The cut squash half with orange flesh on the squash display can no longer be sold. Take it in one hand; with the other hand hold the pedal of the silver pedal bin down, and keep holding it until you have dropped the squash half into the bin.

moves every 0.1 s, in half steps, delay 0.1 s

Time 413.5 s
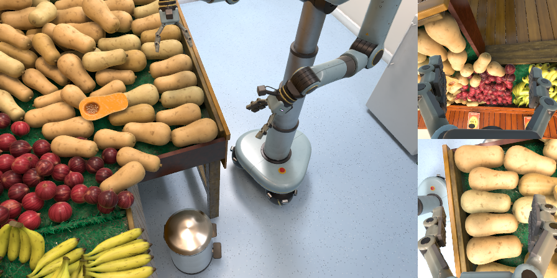C552 R466673497509590458402501480104e522649564 L536698425439579496509502400104e635662473

hold
R494500498496500502500 L500498500498504500500
R483502493490502505500 L498498498494508502500
R465506485481506509500 L496496496488514503500
R452510478473508514500 L496496494484522503500
R444512473467508515500 L495494492482528503500
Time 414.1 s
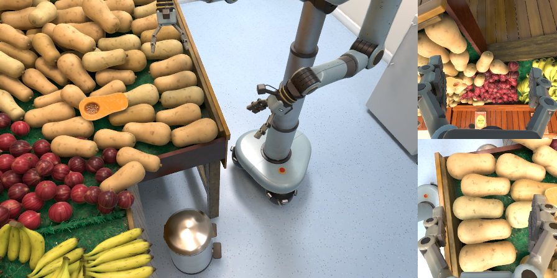C552 R461674495504586449402495483104e521649566 L535698424438578496501495400104e635662472

R440514471465510517500 L495494490480528504500
R440514473465512517500 L495494490478528504500
R442512475467512517500 L495494490478528504500
R444510477466512519500 L495492490478528504500
R446506478466514519500 L495494490478528504500
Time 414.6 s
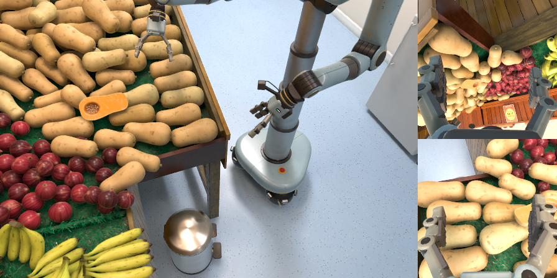C552 R445678487487566426403477496104e519649571 L534696421435576498475476406104e636662469

R449502480467514517500 L495494492476528504500
R453496480467514517500 L495494492476528504500
R457490483466516519500 L495494490476528504500
R459484481468518520500 L495494490476526504500
R462478479470522518500 L495494490476526504500
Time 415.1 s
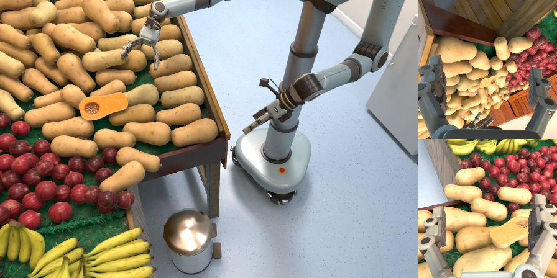C552 R432677482468538413409464518104e519648571 L532695419431573498454455424104e636661466

R462474475473524516500 L495494492476526504500
R464472471477528516500 L495494490475526506500
R464470469481532515500 L495494490475526506500
R469472463487536511500 L495494490476526504500
R471470458493538509500 L495492492474524504500
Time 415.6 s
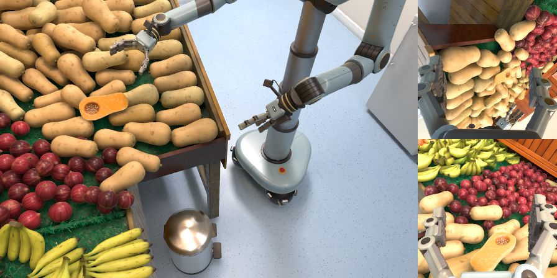C552 R422671475444513418422458547104e520647564 L530694416428569499440437450104e636660463

R478466454497538508500 L495492492474524504500
R484462455502540506500 L495494490474524504500
R487454459502538504500 L495494490476522504500
R491452463504532502500 L497494492480520504500
R492456469506528498500 L496494494482518505500
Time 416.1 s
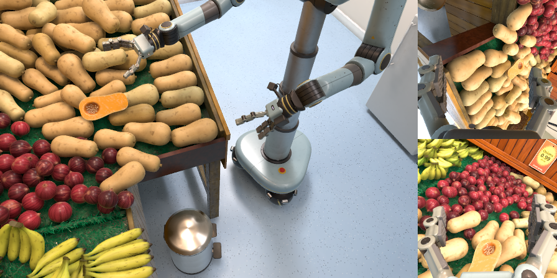C552 R416661463419508442445455570104e523643547 L529692413425566499435426480104e636660461

R492446473506530496500 L496494494480518504500
R488426473506534494500 L495494492476520504500
R484412473507536489500 L495494490472522504500
R480406476507534483500 L495494490472522504500
R479406486510528477500 L495494492472522504500
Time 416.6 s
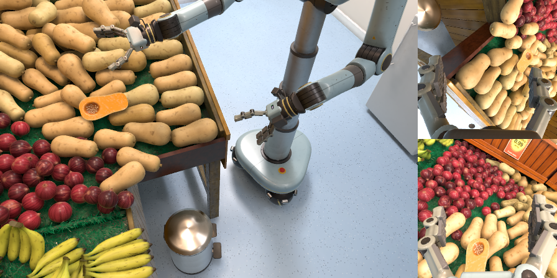C552 R412640455406519472466453581104e521626529 L527691410422563499438423513104e636659459

R478406494511520469500 L495494492471522506500
R484406503511514465500 L495494492471522506500
R489404511511512465500 L495492490472520504500
R499408518511508465500 L495492490472520504500
R506410525509506467500 L495494492474518504500
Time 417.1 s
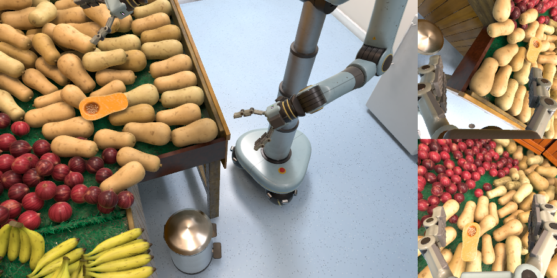C552 R408618456412546487464454581104e513604522 L526689408420559498446427542104e635658457

R510428525506504474500 L496496494480514502500
R508448521503504482500 L498496498486508501500
R505472512 L500498498492504501500
R502488506
hold
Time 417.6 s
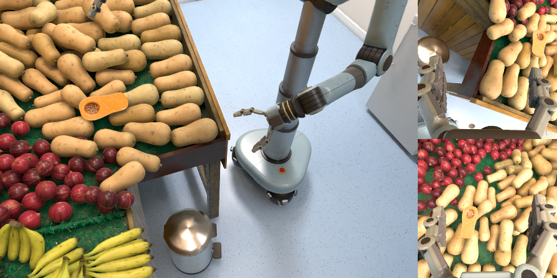C552 R410604460421561491459458581104e508589521 L525689407418557498452434557104e635658457

hold
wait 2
L502498502
R502498502
hold
hold
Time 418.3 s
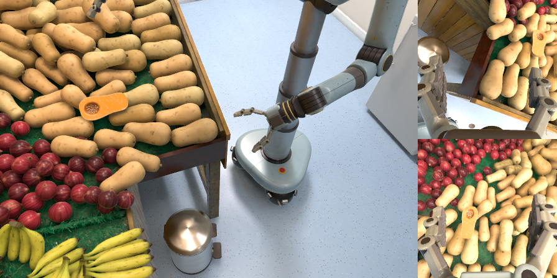C552 R410604460421561492459458581104e508589521 L525688407418557498452434557104e635658457

R500498500
R500500500
R500506502e498500500 L500506502e500508500
R500514502e498510500 L500514502e500516500
R502520502e500520500 L500522500e500522498
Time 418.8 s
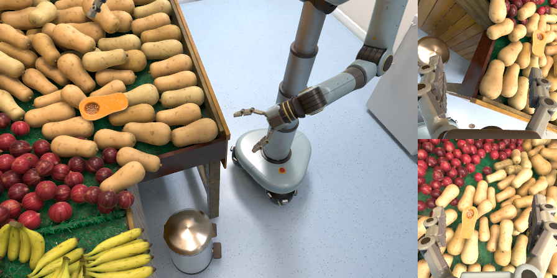C552 R410604460421561492459458581104e508590521 L525689407418557498452434557104e635658457

R502526500500500500500e500526500 L500526500e500528498
R502534500e500532500 L502532500e500536498
R500538500e500538500 L502538500e500540498
R500544502e500544500 L502544500e500542500
R500550502e500548500 L500550502e498542502
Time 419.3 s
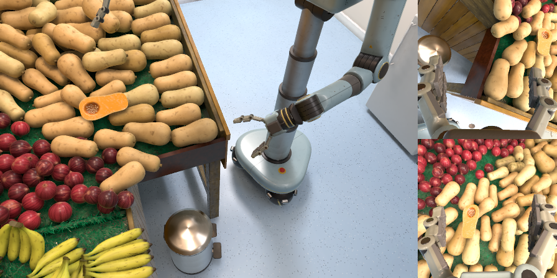C552 R410613460421561492459457581104e508598521 L525697407418557498452433557104e635667457

R502548502e500546500 L500548502e498542502
R502540500e500540500 L500540500e500540500
R502536500e500538500 L502536500e500540498
R502536500e500538500 L502538500e500540498
R500540502e500540500 L500540500e500540500
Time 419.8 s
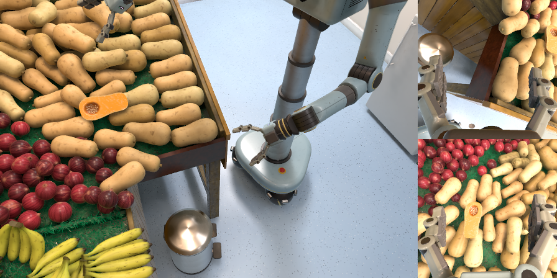C552 R410625460421561492459457581104e508610521 L525710407418557498452433557104e635678457

R500542502e500542500 L500540500e500540500
R500540502e500540500 L500538502e500540500
R502536500e500538500 L502538502e500540498
R502538500e500540500 L502540500e500540498
R502540500e500542500 L502540500e500540498
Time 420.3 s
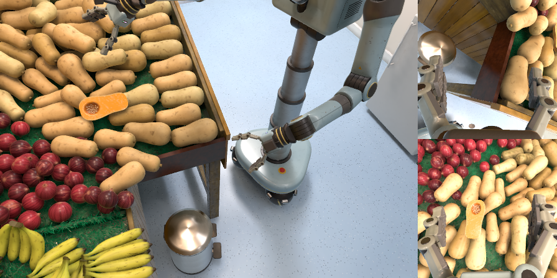C552 R410637460421561492459458581104e508623521 L525722407418557498452433557104e635691457

R500540502e500540500 L500538500e500540498
R500538502e500540500 L500538502e500540498
R500538502e500540500 L500538502e500540498
R502538500e500540500 L500538500e500540498
R502538500e500542500 L500538500e500540498
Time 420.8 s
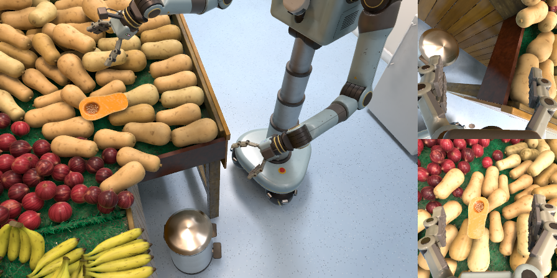C552 R410648460421561492459458581104e508634521 L525733407418557498452433557104e635701457

R502540500e500542500 L502540500e500540498
R500540502e498542500 L502540502e500540498
R500538502e498542500 L502538500e500540498
R500538502e498542500 L500538500e500540498
R502540500e500542498 L500538500e500540498
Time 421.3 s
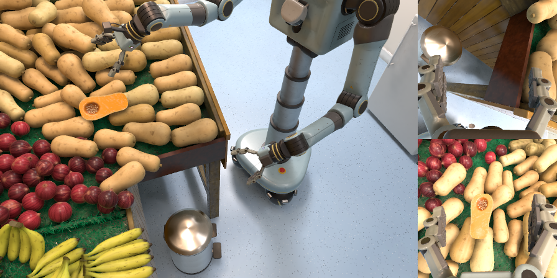C552 R410657460421561492459458581104e508644521 L525742407418557498452433557104e635710457

R502540500e500542498 L500538502e500540498
R502538502e498542498 L500538502e500540498
R500536502e498542498 L502538502e500540498
R500536500500500500500e498540498 L502536500e500540498
R500536500e498540498 L502536500e500540496
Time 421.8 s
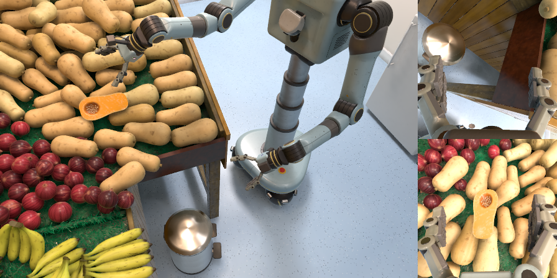C552 R410668460421561492459457581104e508655520 L525753407418557498452433557104e635721457

R502538500e498544498 L500538500e498540498
R502538502e498546498 L500538500e498540498
R500538502e498546498 L500538500e500540498
R500538500e498544498 L500538502e500542498
R500540500e498546498 L500540502e500542498
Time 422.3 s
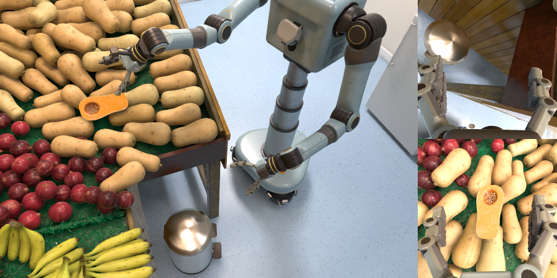C552 R410679460421561492459457581104e507667520 L525763407418557498452434557104e635731456

R502540500e498548498 L500542500e500542498
R502540502e498548498 L502540500e500542498
R500540500e498548498 L502540500e500542498
R500538500e498548498 L500538502e500542498
R502540500e498550496 L500538500e500542498
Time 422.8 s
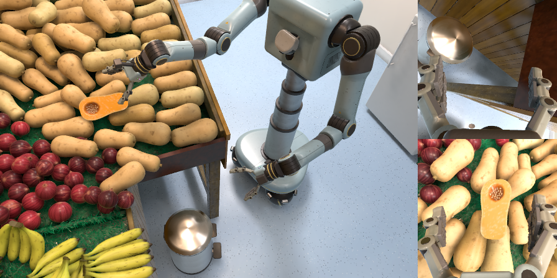C552 R410690460421561492459458581104e507680519 L525774407418557498452434557104e636743456

R502538502e498548496 L500536500e500542496
R500532502e496544496 L500532500e500542496
R500524500e496540496 L500526500e502540494
R502516500e498530496 L500518500e502528496
R502510500e500518498 L500512500e500514498
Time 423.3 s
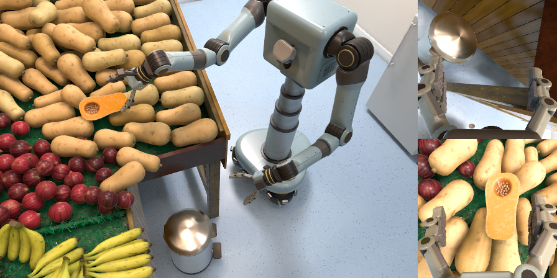C552 R410700460421561492459458581104e506695518 L525784407418557498452434557104e636755455

Le500504498
hold
hold
R489510507
R477522514
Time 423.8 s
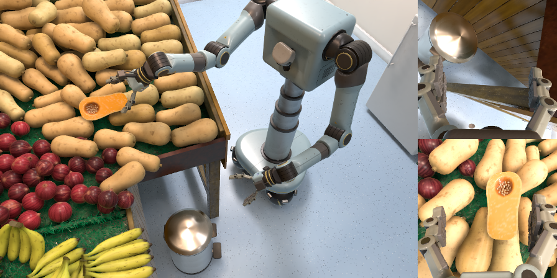C552 R409701461421561492459457581104e506695518 L525785407418557498452433557104e636756455

R458538525498500498500
R447550534
R445560540496500498500
R450568542
R461566541498500498500
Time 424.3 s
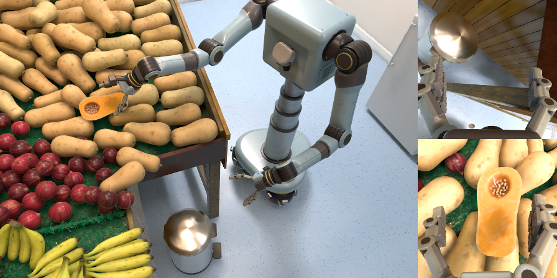C552 R398713468422562491459460582104e501696524 L525785407418557498452433557104e636756455

R473560538
R484546529
R490532521
R495520512
R499512508
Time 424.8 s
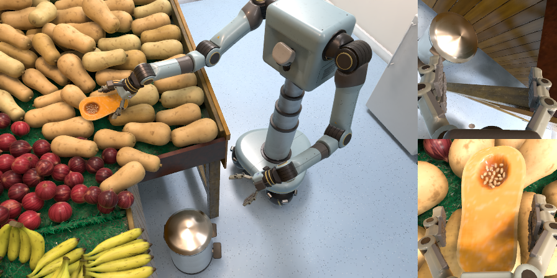C552 R392726476423563491458460582104e498702530 L525785407418557498452434557104e636756455

hold
hold
R500498500
R500498500500500500473
hold
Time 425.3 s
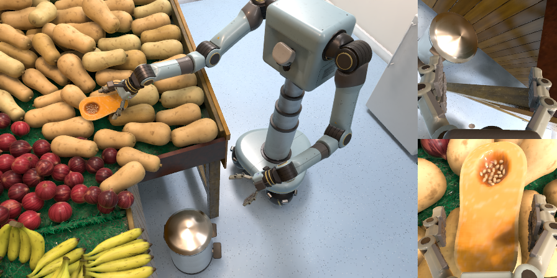C552 R392727477423563491458460582104e498703530 L525785407418557498452433557104e636756455

hold
hold
hold
hold
R502496498500500500490
R502482494500500500490
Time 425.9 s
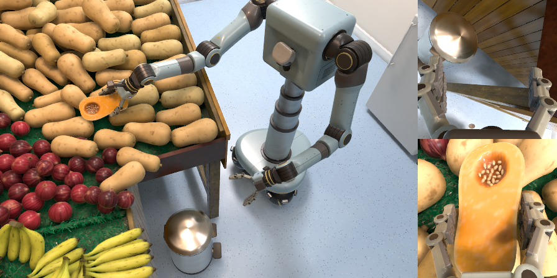C552 R392726477422562491459460582083e498703530 L525785407418557498452433557104e636756455

R507460489500500500490
R511432485500500500490
R517422483500500500490
R519428485500500500460
R517446489500500500460
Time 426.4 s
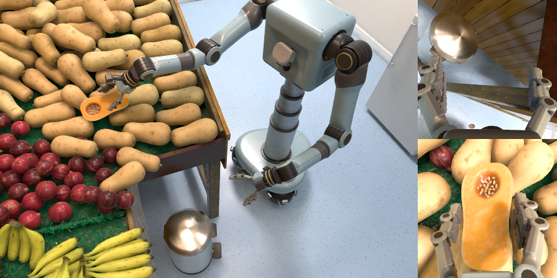C552 R394712473422562491459460582061e498697527 L525785407418557498452433557104e636756455

R510468495500500500460
R504488498500500500460
R500498500500500500473
hold
R502498500500500500540
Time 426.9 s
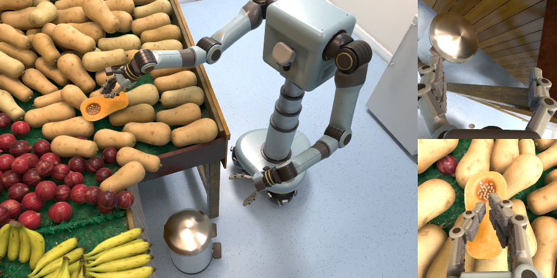C552 R396707472422562491459460582000e498695526 L525785407418557498452433557104e636756455

R502498502500500500540
R500500500500500500540
R500500500500500500540
R500498500500500500540
R502500502500500500540
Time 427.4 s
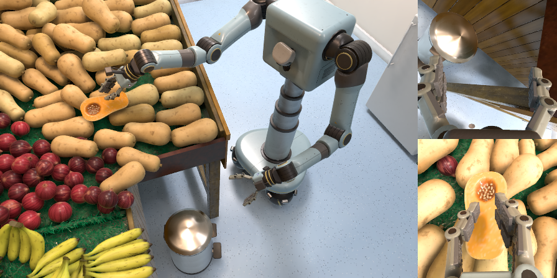C552 R396707472422562491459460582030e498695526 L525785407418557498452433557104e636756455

R502500502500500500540
R500500500500500500540
R500498500500500500532
hold
hold
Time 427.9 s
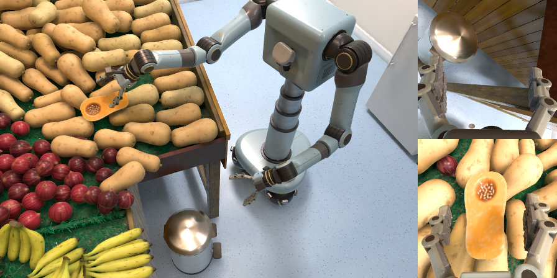C552 R396707472422562491459460582100e498695526 L525785407418557498452433557104e636756455

hold
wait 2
R496512500502500504500
R490530501503502508500
R482554505505504512500
R475564508505504514500
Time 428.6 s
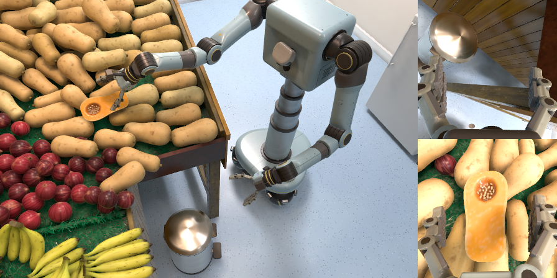C552 R395710472421561493460458582104e499697526 L525785407418557498452434557104e636756455

R477566512503504510500
R479554514502502506500
R485538515
R489526513
R493516507
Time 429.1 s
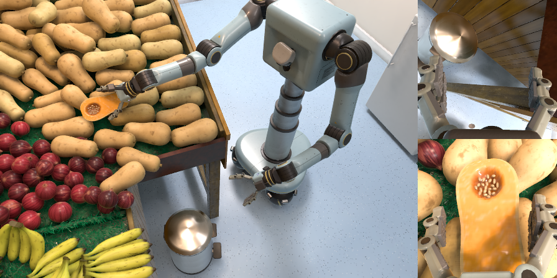C552 R389726475416554496466453581104e498700528 L525785407418557498452434557104e636756455

R498508504
R500502502
hold
R500500502500500500472
hold
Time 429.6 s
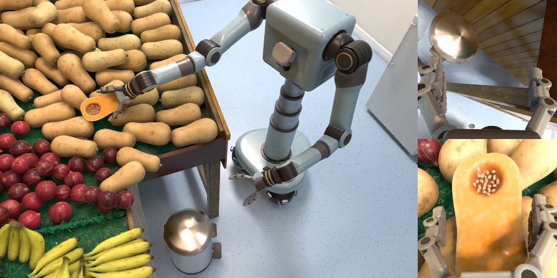C552 R388728476416554496466453581104e498700529 L525785407418557498452434557104e636756455

hold
R502500498
hold
hold
hold
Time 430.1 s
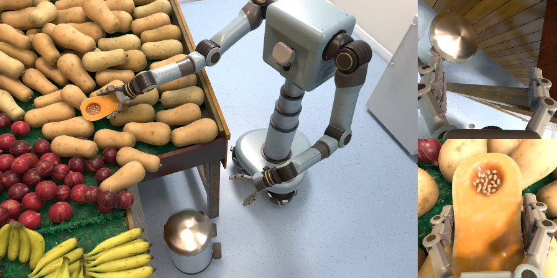C552 R388728476416554496466453581088e498700529 L525785407418557498452433557104e636756455

hold
R500494500
R502486498
R504468494
R507452491
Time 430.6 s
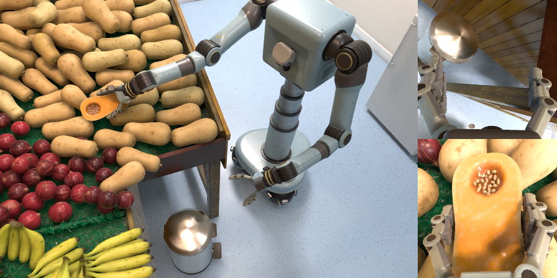C552 R389726476416555496466453581088e498700528 L525786407418557498452434557104e636756455

R511436487
R515426487
R519430489
R519442493
R516460495
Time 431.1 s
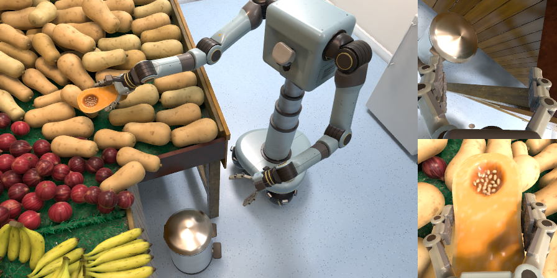C552 R392710473416555496466453581088e499696525 L525785407418557498452433557104e636756455

R512474497
R506486500
hold
R500498502
hold
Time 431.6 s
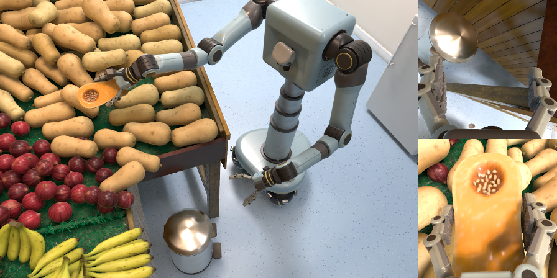C552 R394705472416555496466453581088e499696525 L525785407418557498452433557104e636756455

R502496498498500500500
R505492488490502501500 L500498498494504502500
R510486477482502503500 L498496496486508501500
R515480463474504504500 L497494492478512502500
R518478453468506503500 L495492490472516502500
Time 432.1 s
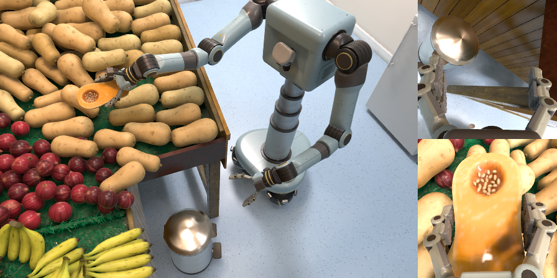C552 R395703469416553492467461586088e500695524 L524785406418557497455437563104e636756455

R520480449464506503500 L495492490470516504500
R520484451461506505500 L495492490468518503500
R518490453462508503500 L495494490466518503500
R518494453464508503500 L493492487468518503500
R520496455464508503500 L495492490468518503500
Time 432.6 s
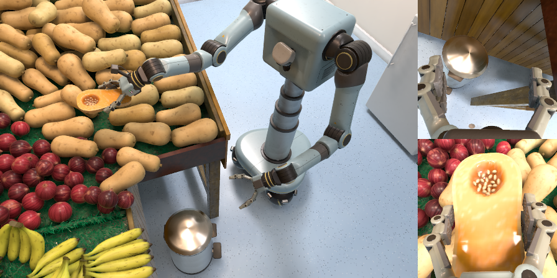C552 R400700455413546481475491596088e503695521 L523783403415553494469459586104e635756454

R520500455462506503500 L495492490468518501500
R519500457462506503500 L495492490468518501500
R519504459464506503500 L493490489468518503500
R519506459464506501500 L495492490470516504500
R519506463462504501500 L495494492472514504500
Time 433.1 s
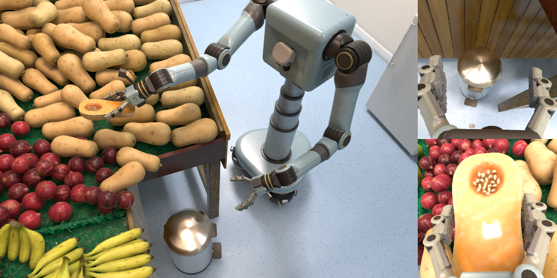C552 R405701444411536473481524595088e508696517 L521781400413549493485486598104e634755452

R519502465462504503500 L496496494480510502500
R521504468462502503500 L498496496486508501500
R521500470462500501500 L500496498
R518500473462500501500
R518494475462500501500
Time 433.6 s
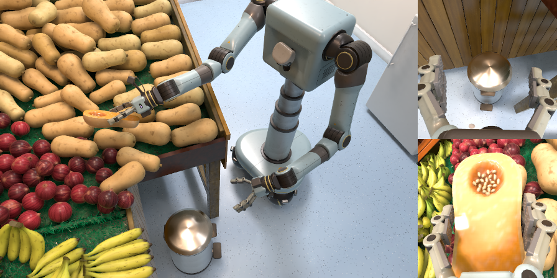C552 R410702434410523463483559579088e512701515 L520781398412547493493501600104e634755451

R520494478462498501500
R520492480462496501500
R518490481462494503500
R520488482462492501500
R522486482464490501500
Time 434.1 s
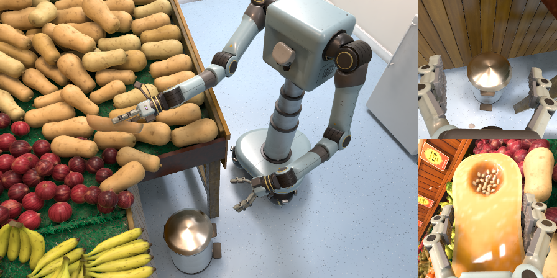C552 R414701428411509455480581555088e515705515 L520781399412547493493500600104e634755451

R524484482464488501500
R526482482464486501500
R528482482466482501500
R528480480470480502500
R532482476472476502500
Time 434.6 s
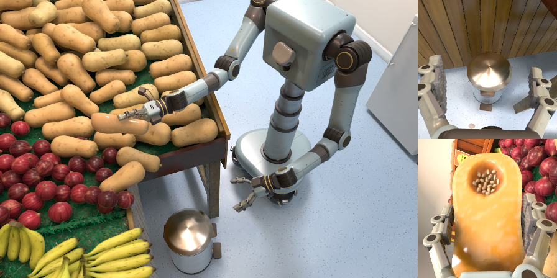C552 R421697423418492443475594523088e518711516 L520781399412547493493500600104e634755451

R534482473476470504500
R539488469484466505500
R539490467490464505500
R541496465496464506500
R541500467502466506500
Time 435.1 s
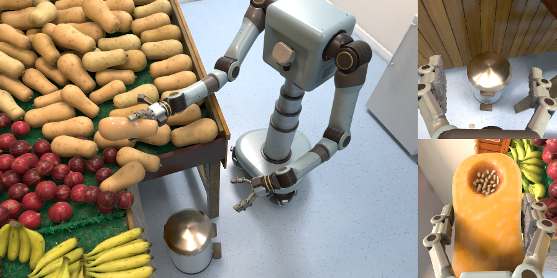C552 R432694414441478423468595497088e518714518 L520781399412547493493500600104e634755451

R543506469508466505500
R545510469511464507500
R546512474513464509500
R546512480515464509500
R547510486515466511500
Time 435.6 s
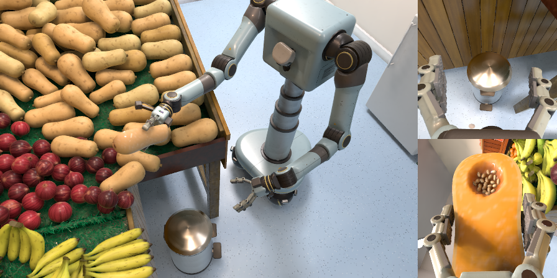C552 R443697406467483407465593495088e515712519 L520781399412547493493500600104e634755451

R547508490515466511500
R551508494515468511500
R552504500515468513500
R552502506515468515500
R547498510513470517500
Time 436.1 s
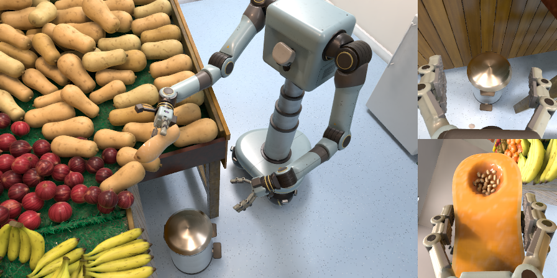C552 R457699404498495400456590496088e512710520 L520781399412547493493500600104e634755451

R539496509509478515500
R531496509505484510500
R519496508504490506500
hold
hold
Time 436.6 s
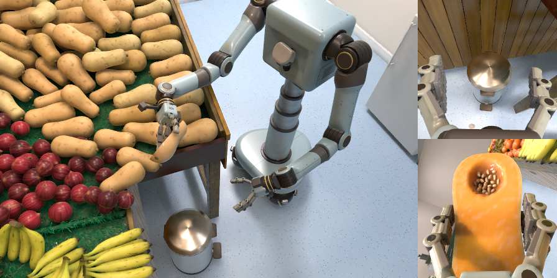C552 R465699407514503401448586495088e511709520 L520781399412547493493500600104e634755451

hold
R514496505502494504500
R529494512503486510500
R544490522507480517500
R556488531508474521500
R561484539506472525500
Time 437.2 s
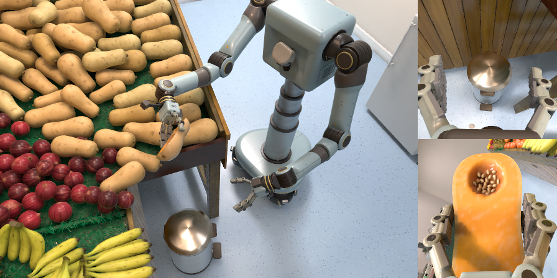C552 R471698410524509403442581493088e512711521 L520781399412547493493500600104e634755451

R562484547506474527500
R565486559506476529500
R567488570504476530500
R566494582502480530500
R563502589502484530500
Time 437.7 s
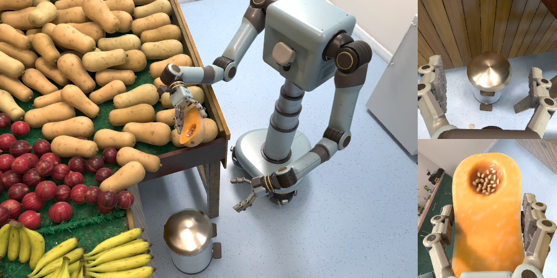C552 R486695423539521410427566483088e516719523 L520781399412546493493500600104e634755451

R561510593500488528500
R557516593498490524500
R555526593497492518500
R553532593497494512500
R553538591497496508500
